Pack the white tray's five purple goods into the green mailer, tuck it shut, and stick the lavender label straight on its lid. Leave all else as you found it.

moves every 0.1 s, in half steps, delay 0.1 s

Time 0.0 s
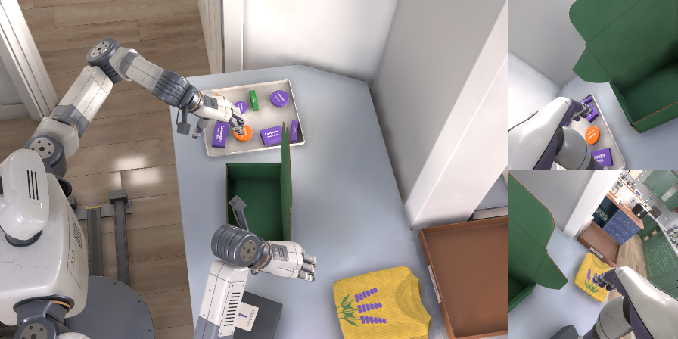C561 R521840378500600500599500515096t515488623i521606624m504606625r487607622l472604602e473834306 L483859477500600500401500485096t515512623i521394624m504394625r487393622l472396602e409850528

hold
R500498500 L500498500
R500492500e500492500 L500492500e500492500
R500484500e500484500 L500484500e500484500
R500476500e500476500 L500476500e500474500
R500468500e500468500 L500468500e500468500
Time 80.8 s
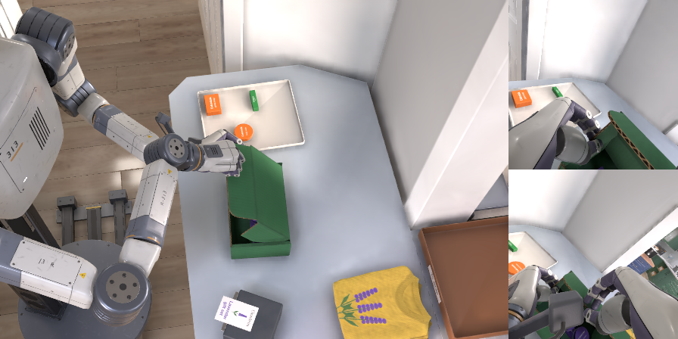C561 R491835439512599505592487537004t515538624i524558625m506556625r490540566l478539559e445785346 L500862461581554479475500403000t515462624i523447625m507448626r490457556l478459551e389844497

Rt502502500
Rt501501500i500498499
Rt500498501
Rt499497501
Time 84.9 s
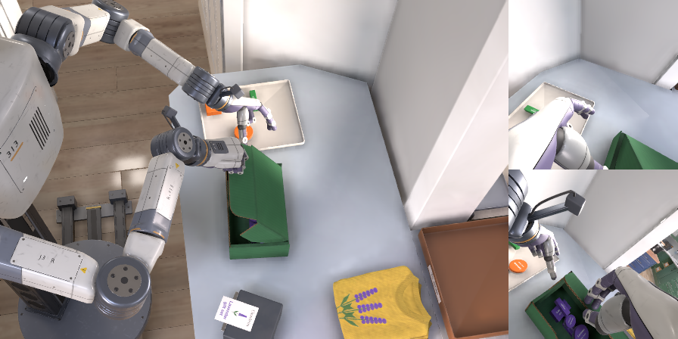C561 R491834439510599504592489537006t515536625i523558626m506557625r490540566l478539559e445784346 L511860476527578443432473432096t515509624i523398625m506398625r490460566l478461560e416815538

L550490505498532527500
L550490505498532527500
Ri500499500 L550492505496534526500
L551490503496534526500
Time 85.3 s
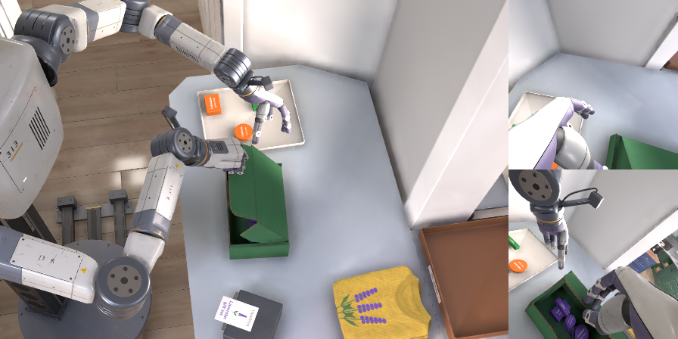C561 R491834439510599504592489537006t515536625i524558626m506557625r490540566l478539559e445784346 L519858477499579438425459448096t515509624i523398625m506398625r490460566l478461560e430809536

L539492500495528522500
Ri500499499 L520494497
hold
L497500501
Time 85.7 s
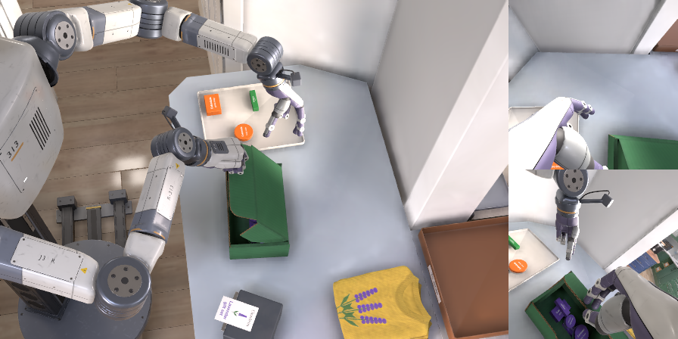C561 R491834439510599504592489537006t515536625i524557625m506557625r490540566l478539559e445784346 L525857477480576438424448461096t515509624i523398625m506398625r490460566l478461560e438809531

Ri499500500
hold
hold
L504506480501514509500
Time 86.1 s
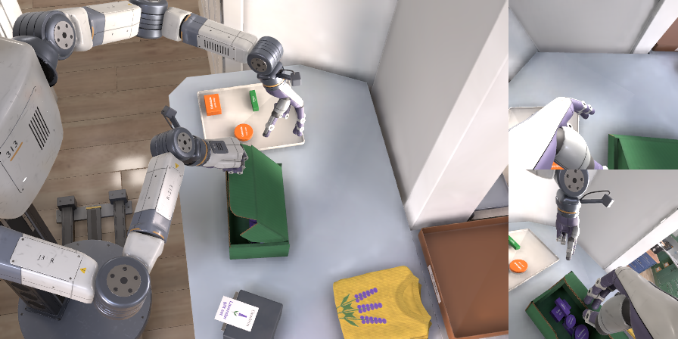C561 R491834439510599504592489537006t515536625i523557625m506557625r490540566l478539559e445784346 L525857477481576438423449461096t515509624i523398625m506398625r490460566l478461560e438809531

L508510460499526519500
L512512444497534525500
L511514442497534525500
Ri501501501 L510512444497534525500
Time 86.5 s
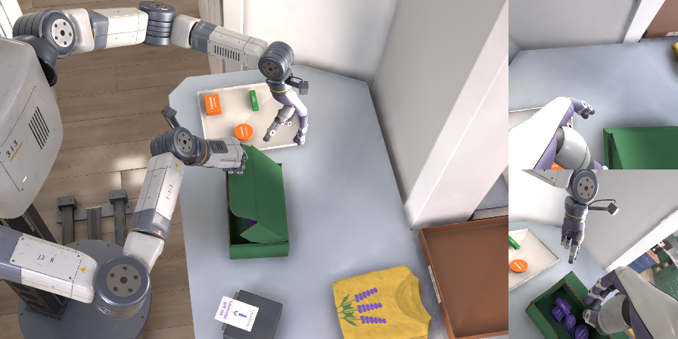C561 R491834439510599504592489537006t515536625i523557625m506557625r490540566l478539559e445784346 L525858470462572442425439474096t515509624i523398625m506398625r490460566l478461560e449810520

L507512445498534525500
L507512445499532523500
L508514443497532523500
Ri500500499 L510514444497534523500
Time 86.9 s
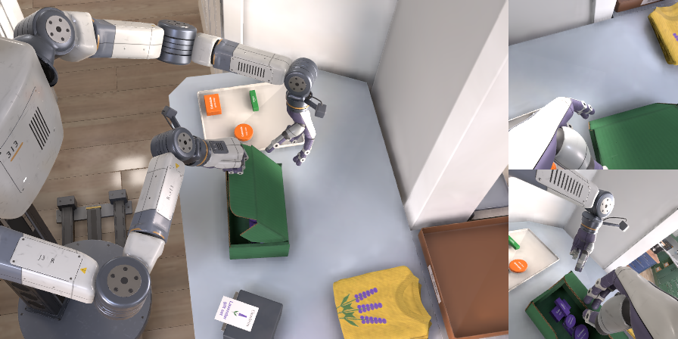C561 R491834439510599504592489537006t515536625i524558626m506557625r490540566l478539559e445784346 L526861460439563452432427492096t515509624i523398625m506398625r490460566l478461560e461808504

L507514445497534523500
L502514447498528521500
L494516450500522517500
L485516457500514511500
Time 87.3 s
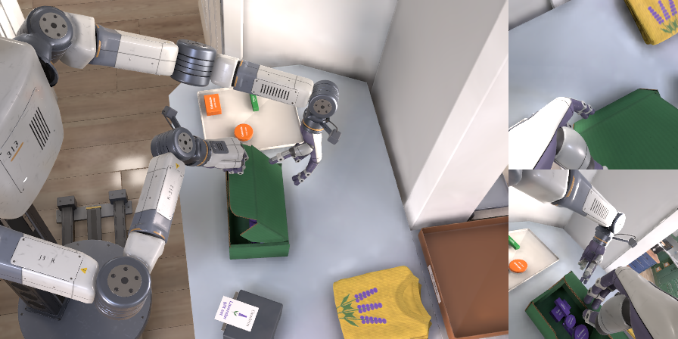C561 R491834439510599504592489537006t515536625i524558625m506557625r490540566l478539559e445784346 L526863449421551465444418507096t515509624i523398625m506398625r490460566l478461560e472800482

L478516463
L482512480
hold
hold
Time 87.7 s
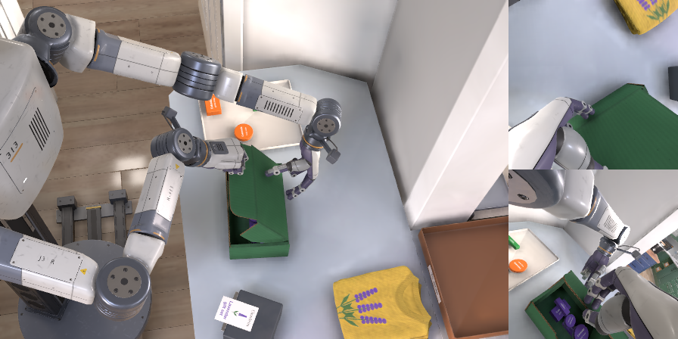C561 R491834439510599504592489537006t515536625i524558625m506557625r490540566l478539559e445784346 L523865443418549469447416509096t515509624i523398625m506398625r490460566l478461560e472802480

hold
hold
hold
R502500501499498502500 L498504499
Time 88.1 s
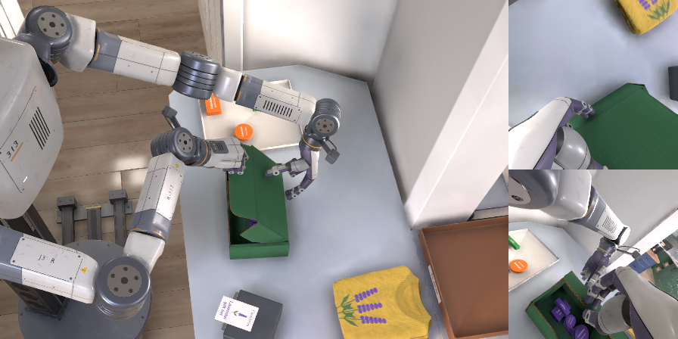C561 R491834439510599504592489537006t515536625i524558625m506557625r490540566l478539559e445784346 L523865443418549469447416509096t515509624i523398625m506398625r490460566l478461560e472802480

R503502499e501492496 L496504500
R494514498504498491500e494508487 L494504498
R483528495509498478500 L494502500501500498500
R474538494513500468500 L494502500500500494500
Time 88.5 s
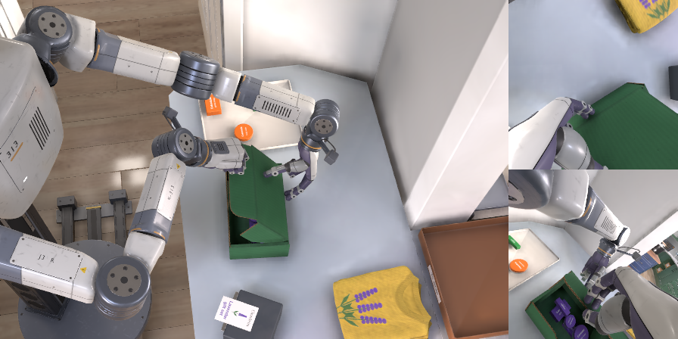C561 R490836439514599505591485538007t515535625i524558625m506557625r490540566l478539559e444786344 L522866443418549469447416509096t515509624i523398625m506398625r490460566l478461560e471803481

R473542493514500465500 L492502499501500492500t500499500
R475544497517500464500 L490502498501500492500
R477546497517500464500t499502499i499499500 L490502498499500491500
R482546497515500463500t498503499m500501501e457572485 L492502499500500489500m500501501
